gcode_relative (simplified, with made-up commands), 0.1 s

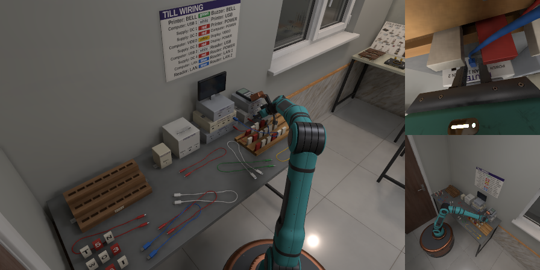R 847 -322 840, 64 19 -75, -29 96 0, 25. Camera -261 519 1807, 71 -29 -64, -38 -93 0

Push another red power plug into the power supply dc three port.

G91 G1 X-14.0 Y9.9 Z13.6 A0.0 B-0.1 C4.0 S29.8
